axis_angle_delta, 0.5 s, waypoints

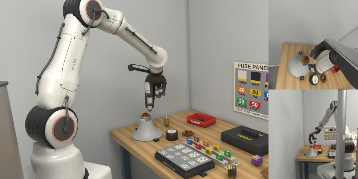R 676 -38 163, -6 8 -100, 93 38 -3, 33, tips 20 39 177, 34 93 178, 9 93 177, -14 60 84, -31 58 76. Base. Camera -452 -544 536, 86 45 -22, 44 -89 -7

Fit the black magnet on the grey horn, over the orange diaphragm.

position: -0.1 -10.9 -4.5; rotation: -0.62 0.36 0.70 12.0; gripper: 7.1; thumb: 0.1 -1.9 -0.1; index: 0.0 2.0 0.0; middle: 0.0 2.0 0.0; ring: -0.1 0.0 0.8; little: 0.2 -0.3 0.8
base: 0.0 0.0 0.0
